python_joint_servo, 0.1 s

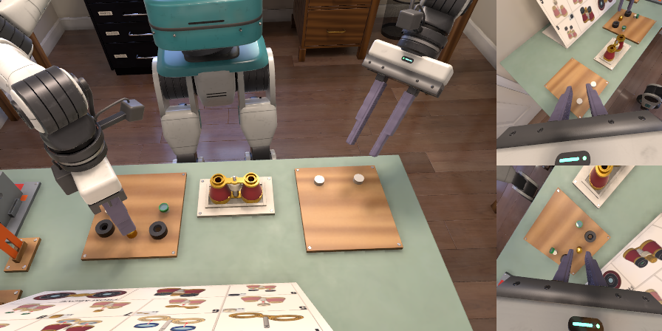R joints 69 24 -61 71 -115 102 -77, 563 -173 63, 0 0 -100, 89 46 0, 30. L joints 72 77 -77 113 -86 50 -17, 496 265 117, 41 -46 -79, -74 -67 0, 34. Torso joints 340. Base. Camera 890 24 559, -64 5 -76, 11 99 -3
right.servo_j([1.210, 0.412, -1.072, 1.241, -2.002, 1.774, -1.348])
right.gripper.move(0.030)
left.servo_j([1.250, 1.349, -1.348, 1.970, -1.492, 0.873, -0.291])
left.gripper.move(0.034)
torso.move(0.340)
base.move(0.000, 0.000, 0.000)

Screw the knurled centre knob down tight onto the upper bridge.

right.servo_j([1.202, 0.412, -1.078, 1.237, -2.006, 1.762, -1.359])
